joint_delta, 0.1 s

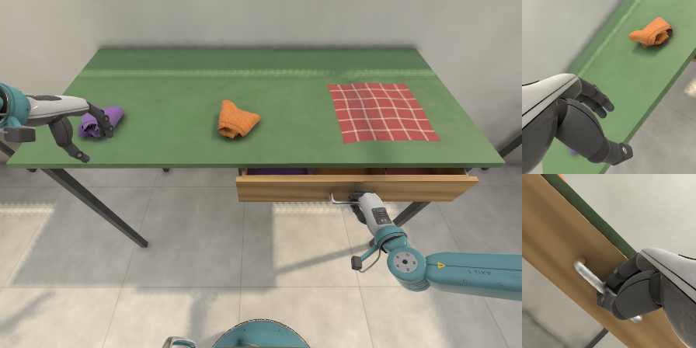R joints 53 58 -105 108 -51 -62 125, 479 -259 711, 58 5 -81, 81 7 59, 0, tips 17 46 122, 22 54 125, 8 49 124. L joints 62 78 -50 118 70 -61 26, 500 344 932, 0 0 -100, -97 25 0, 55, tips 15 -12 125, 21 -82 125, 4 -82 125. Torso joints 242. Base. Head 0 54. Camera 169 0 1286, 58 0 -81, 0 -100 0

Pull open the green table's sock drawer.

R471526466557458442499501t502527484i497477488m498492495 L499501499501499502500500t500500500i500499500m500500500 B500500500
